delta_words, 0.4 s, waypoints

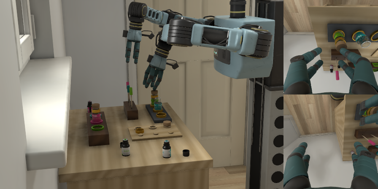R -58 320 1818, -17 99 -1, 7 0 -100, 112, tips 19 -66 131, 19 66 131, -19 66 131, -19 -66 131. L 23 416 1682, -37 93 -7, 16 -1 -99, 43, tips 18 30 131, 19 -30 131, -19 -28 131, -19 28 131. Base. Camera 522, -1 26 96, 100 3 0

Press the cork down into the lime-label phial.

R right 0 tipaway 0 L left 2 down 16 tipaway 0 close 1t502499500i500500500m500500500r500500500 B500500500
